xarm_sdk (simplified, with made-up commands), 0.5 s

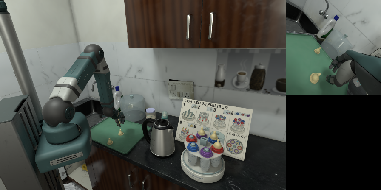R 371 375 105, 10 11 -99, 65 74 15, 21, tips 15 29 124, 24 65 126, 6 65 125. Base. Camera 164 -662 752, 33 86 -38, 92 -38 -7
arm.set_servo_cartesian([370.5, 375.1, 105.0, 171.3, 0.2, 138.7])
arm.set_gripper_position(186)
arm.move_thumb(15.4, 29.1, 124.2)
arm.move_index(23.9, 65.1, 125.6)
arm.move_middle(6.0, 65.0, 125.1)
base.move(0.0, 0.0, 0.0)

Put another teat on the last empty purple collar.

arm.set_servo_cartesian([360.9, 390.4, 74.3, 171.0, -0.1, 140.7])
arm.set_gripper_position(188)
arm.move_thumb(15.6, 29.3, 124.4)
arm.move_index(24.2, 64.6, 125.6)
arm.move_middle(6.0, 65.0, 125.0)
